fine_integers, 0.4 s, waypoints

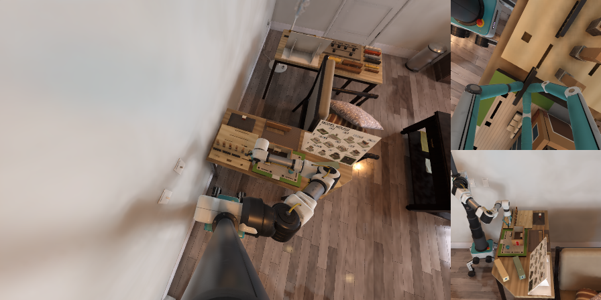R 420 -142 68, -2 0 -100, 99 -14 -2, 3, tips 0 -11 198, 4 5 197, -5 5 197. Base. Camera 31 4 1213, 35 7 -93, 20 -98 0
42013,-14169,6782,-23665,-20489,272,320,0,-1076,19828,401,492,19702,-480,494,19692,0,0,0

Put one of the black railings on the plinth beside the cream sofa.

38330,-23797,6150,-23448,-20493,836,408,0,438,19281,-982,-613,19006,811,-499,19092,2,-7,3
